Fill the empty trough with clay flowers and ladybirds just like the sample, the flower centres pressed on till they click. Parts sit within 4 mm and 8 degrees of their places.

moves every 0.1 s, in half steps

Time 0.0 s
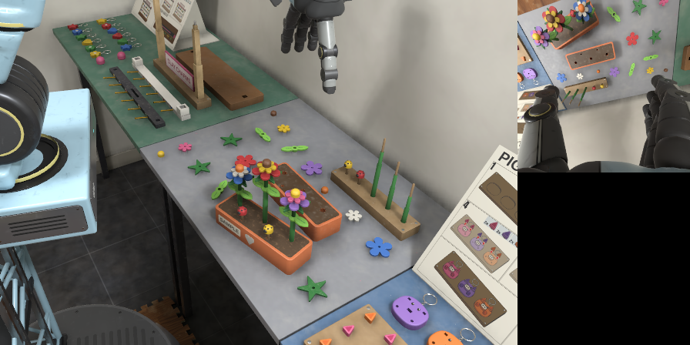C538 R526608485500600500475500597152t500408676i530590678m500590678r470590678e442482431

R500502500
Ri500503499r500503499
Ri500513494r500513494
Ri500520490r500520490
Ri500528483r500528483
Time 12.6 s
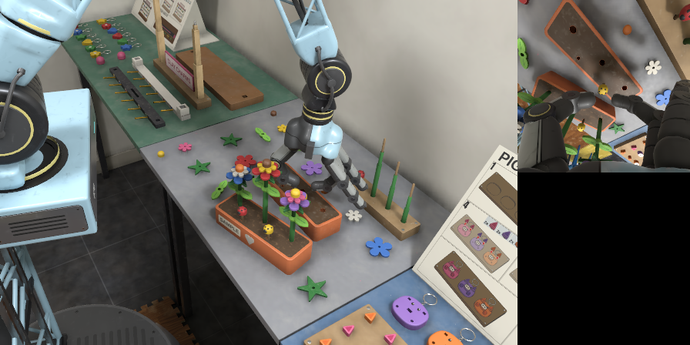C538 R524666457495600499597505478024t500475658i530621661m500522660r470621661e470501448

R506416505498500501500i500503497r500503497
R516404512496500501500t500498500i500503497m500502500r500503497
R535408525492500502500i500503497r500503497
R553420536490500501500
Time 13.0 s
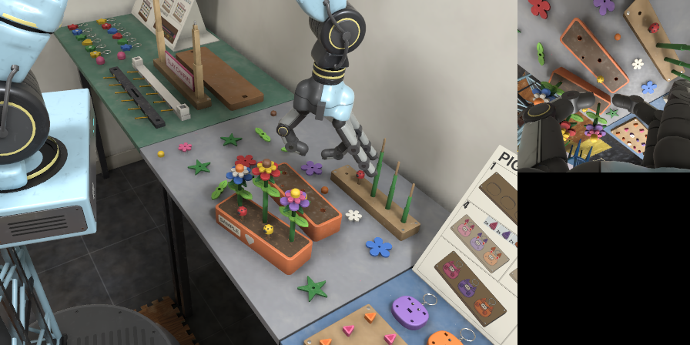C538 R528648460495600497597504478026t500474658i530619662m500524660r470619662e458493447

R569440550488500502500i500503497r500503497
R578454558485500500500i500503497r500503497
R583466561484498501500i500503497r500503497
R585476562484498501500i500504496r500504496
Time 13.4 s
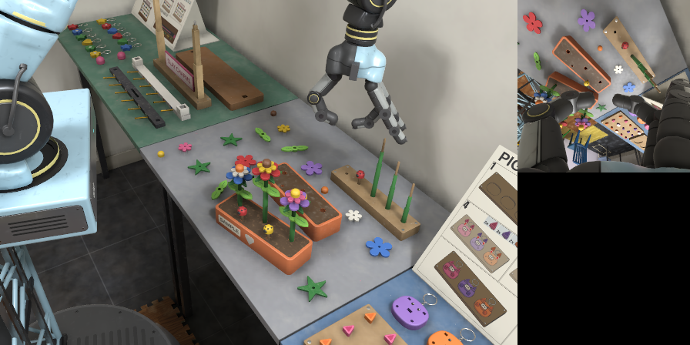C538 R544637471494599487597503477028t500473658i530616664m500524660r470616664e461498456

R585500560485500500500
R577528556485500498500i500506495r500506495
R554566542489498499500
R530594522
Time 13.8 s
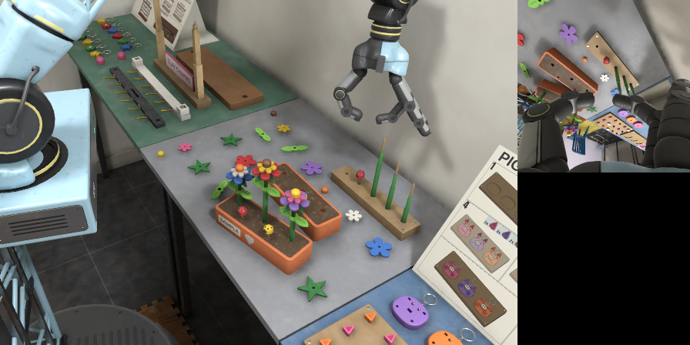C538 R559644483494597477598501478028t500473658i530618663m500524660r470618663e472511468

R512610505499500498500i500505496r500505496
R504608499i500505496r500505496
R498596501i500505496r500505496
R498576501i500504496r500504496
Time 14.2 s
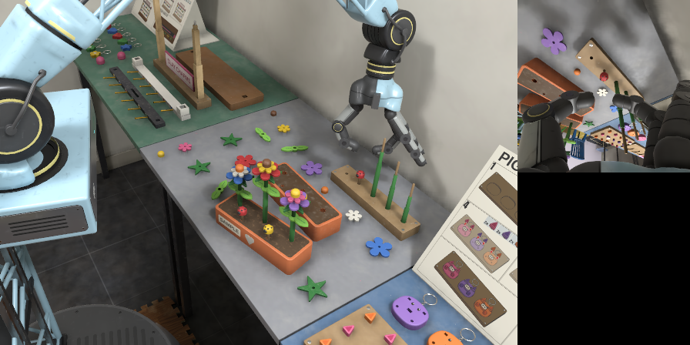C538 R560664483494597476597501478028t500473658i530622659m500524660r470622659e480523474

R499552498
R499532498
R500516500
hold
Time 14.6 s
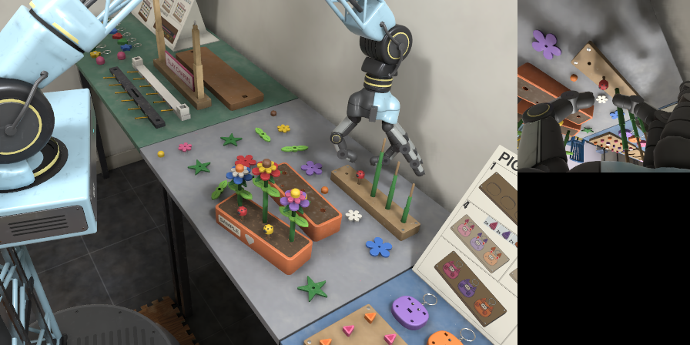C538 R561670483495597477598500478028t500473658i530624657m500524660r470624657e482527475

hold
hold
R499512498
R499524496
R501534496
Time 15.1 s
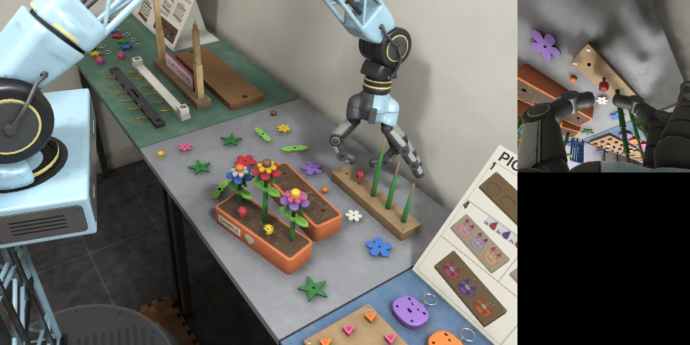C538 R560672483495597477598500478028t500473658i530624657m500524660r470624657e483528475

R501534498
R500528500
R500518500t500502500m500498500
R500510500t500505500m500495500
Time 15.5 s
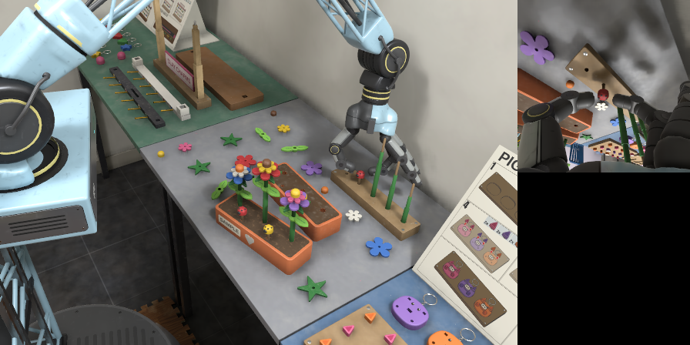C538 R561678483494597477598500478028t500473658i530624657m500524660r470624657e485531476

R500506500m500495500
R500504500t500504500m500495500
Rt500503500m500495500
Rt500503500m500495500
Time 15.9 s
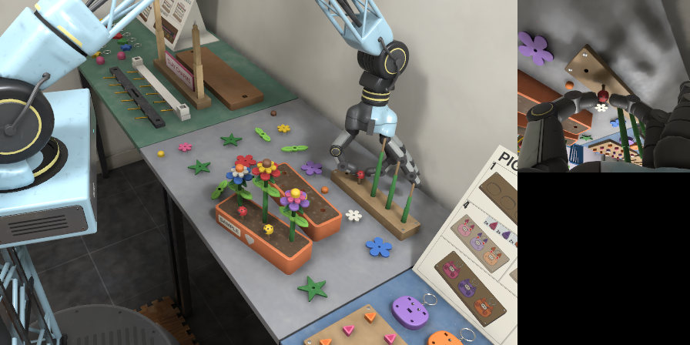C538 R561678483495597477598500478017t500478658i530624657m500518660r470624657e485531476

Rt500504500m500495500
Rt500504500m500495500
Rt500500499m500499499
R500496500t500501498i500498502m500496497r500498502
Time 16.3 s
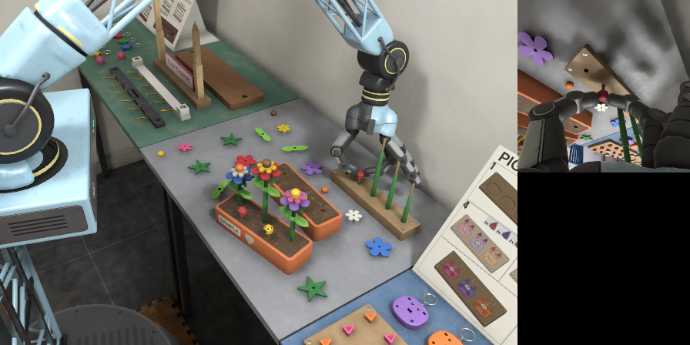C538 R561678483495597477598500478012t500480659i530624657m500515661r470624657e485531476

R500488500t500503497i500494505m500493496r500494505
R500474500t500505497i500493506m500492496r500493506
R500460500i500492506r500492506
R500438500498500501500i500492506m500492496r500492506
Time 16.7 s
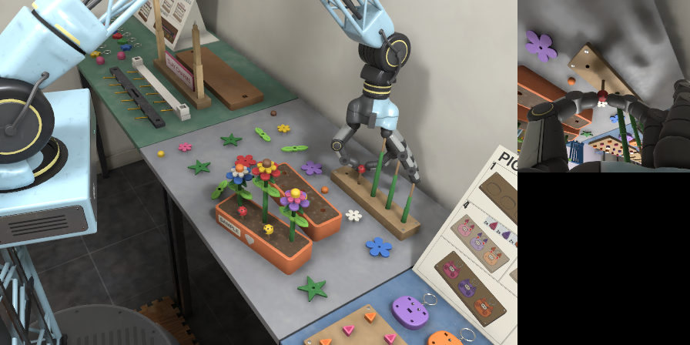C538 R561673483495597477598500478012t500479658i530618663m500515660r470618663e483528475

R499418498i500492506r500492506
R498404499i500492505r500492505
R493400498i500492505r500492505
R475406495i500492505r500492505
